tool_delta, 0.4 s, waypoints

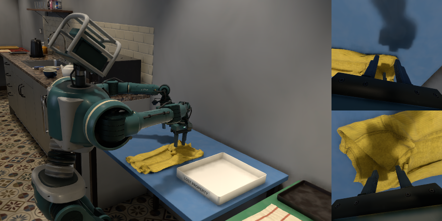R 109 662 1461, -3 100 -2, -79 -4 -62, 45. L 39 601 1569, 12 99 -11, 79 -3 61, 39. Base. Camera 1507, 2 31 95, 100 -5 0

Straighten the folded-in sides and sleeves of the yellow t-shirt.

R499500519502500500500 L500500500 B500500500
